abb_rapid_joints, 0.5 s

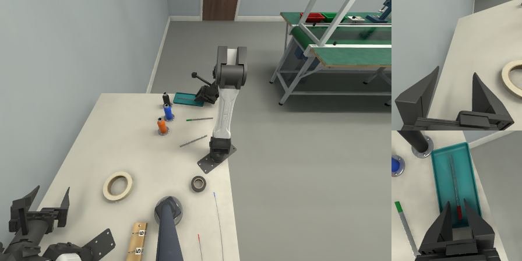R joints -42 24 110 44 58 95, 410 -445 27, 38 37 -85, 69 -72 0, 30. L joints -35 -78 170 35 43 117, 270 262 129, 86 -29 -42, -48 -71 -51, 75. Camera -104 -44 634, 45 -35 -83, -61 -79 0
T_ROB_R: MoveAbsJ [-42.0,23.5,109.8,44.4,58.3,94.9], vmax, fine, tool0;
T_ROB_R: g_MoveTo 30.4;
T_ROB_L: MoveAbsJ [-34.8,-77.6,170.1,34.8,43.3,116.9], vmax, fine, tool0;
T_ROB_L: g_MoveTo 75.0;

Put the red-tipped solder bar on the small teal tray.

T_ROB_R: MoveAbsJ [-44.9,18.7,101.0,59.3,58.3,91.7], vmax, fine, tool0;
T_ROB_R: g_MoveTo 50.4;
